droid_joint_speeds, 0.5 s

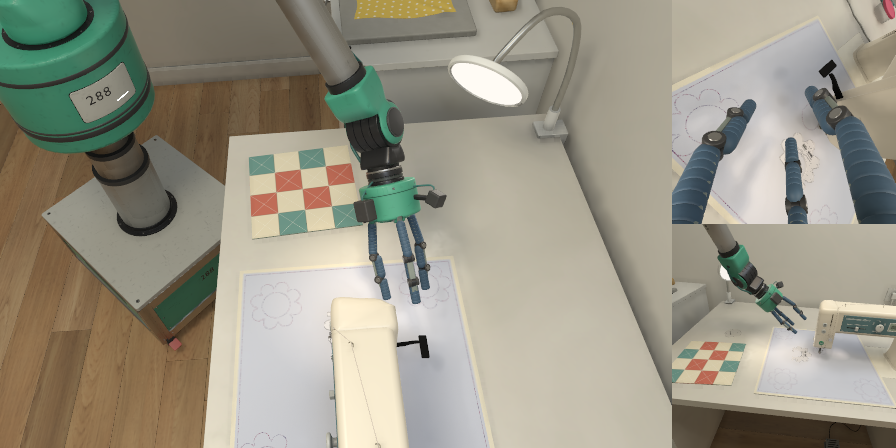R joints -14 52 12 83 84 -33 44, 981 69 89, 61 -40 -68, 57 -38 73, 70. Torso joints 167. Camera 1226 -342 951, -42 41 -81, 74 67 -5

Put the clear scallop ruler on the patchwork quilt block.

[0.15, -0.24, 0.24, 0.27, -0.40, 0.06, 0.41, 0.58, 0.000]
